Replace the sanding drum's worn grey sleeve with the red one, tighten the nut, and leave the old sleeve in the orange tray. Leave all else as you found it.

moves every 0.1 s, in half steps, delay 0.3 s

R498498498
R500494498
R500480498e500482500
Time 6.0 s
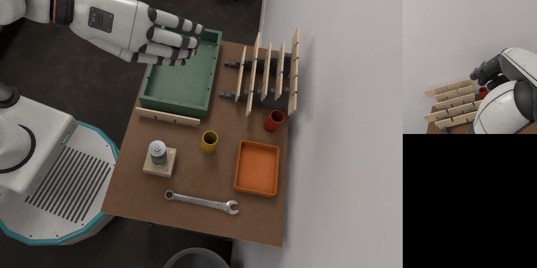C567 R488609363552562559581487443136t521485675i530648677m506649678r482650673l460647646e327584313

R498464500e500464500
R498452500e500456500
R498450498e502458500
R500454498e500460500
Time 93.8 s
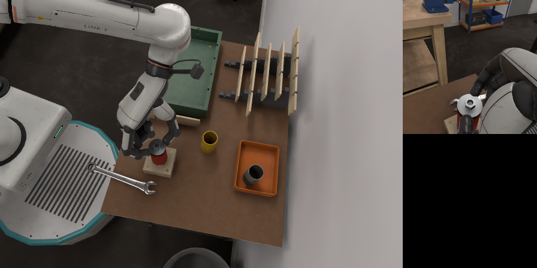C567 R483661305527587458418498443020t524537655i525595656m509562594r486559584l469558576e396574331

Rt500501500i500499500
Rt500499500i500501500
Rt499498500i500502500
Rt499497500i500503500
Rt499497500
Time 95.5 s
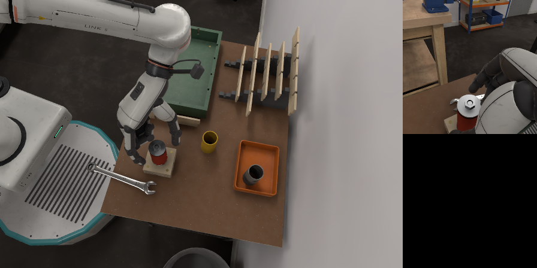C567 R483661306527587458418498443051t523516677i521616678m509561605r486557592l470556585e396574332

R493470507497492495500
R491480507491482490500
R491492505490476486500
R489498502488476486500
R491502503488474486500
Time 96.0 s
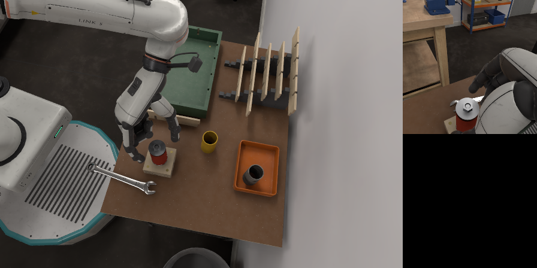C567 R483657307529586458419498441051t521516677i521616678m509561606r486557594l470556585e393573331

R492504501490474486500
R492502501490476486500
R492502499488476486500
R492504501490478488500
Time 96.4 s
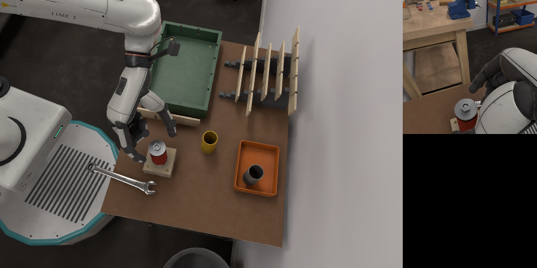C567 R482657308546578458432501426051t521516677i521616678m509561606r486557594l470556585e382569331

R492502501493482491500
R494500499495488493500
R498500498498494498500
hold
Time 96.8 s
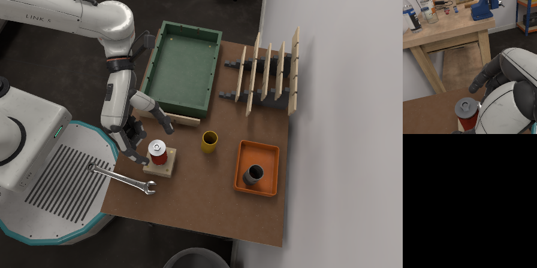C567 R482657308561569462447500415051t521516677i521616678m509561606r486557594l470556585e373566329

R498498500
hold
R519498497
R556500493
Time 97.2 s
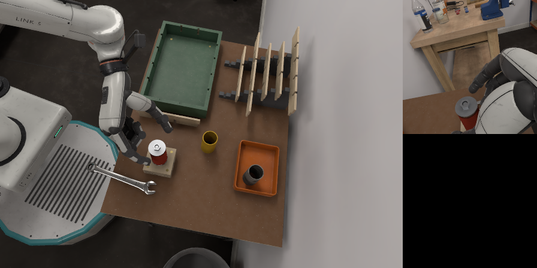C567 R482658309566567465453500412051t521516677i521616678m509561606r486557594l470556585e371566328

R566500507
R543500531
R509498534
R476498508
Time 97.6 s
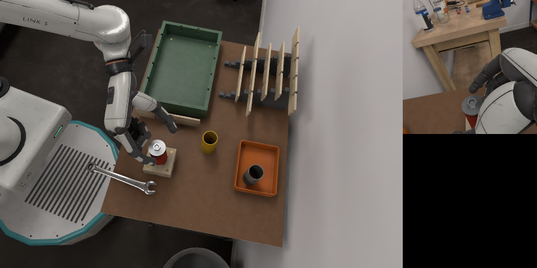C567 R487657308565567465452500412051t521516677i521616678m509561606r486557594l470556585e375566329

R452498494
R437500502
R443500525i497496500
R468498547i497493500
